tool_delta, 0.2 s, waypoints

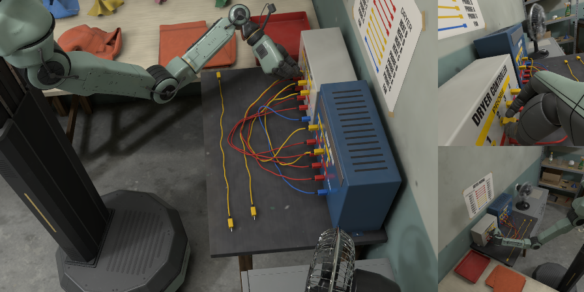R 181 1098 1113, 76 65 0, 0 0 -100, 0, tips 14 44 147, 21 69 150, 9 54 75, -13 52 67. Base. Camera 1222, -6 80 60, 100 7 0

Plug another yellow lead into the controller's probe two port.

R503500510500500500500t508522492i504477491m500499500r500500500 B501500500
